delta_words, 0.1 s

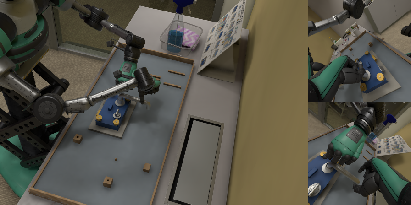R 37 956 941, -1 100 0, 26 0 97, 24, tips 15 20 124, 16 74 126, 6 43 74, -10 40 66, -22 39 59. L -60 982 986, -4 99 -13, 25 14 96, 0, tips 35 -65 102, 21 -42 63, 5 -40 64, -10 -37 59, -22 -38 55. Base. Camera 1838, 6 72 69, 100 -8 0

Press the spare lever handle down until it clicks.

R down 4 tipaway 0 close 6t500506500i499494500m500500500r500500500l500500499 L right 0t500500500i500500500r500500500l500500500 B500500500
